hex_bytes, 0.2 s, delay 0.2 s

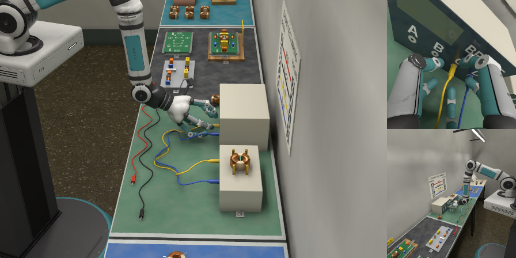R 38 984 1518, 87 50 -4, -19 27 -94, 57, tips 0 -36 146, 34 -11 147, 22 29 147, -21 30 146, -35 -11 146. Base. Camera 1037, -1 55 83, 100 1 0

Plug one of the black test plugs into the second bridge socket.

84A7D26B47F87787DAA4F800811801800800800800800800800800800800800800800800800
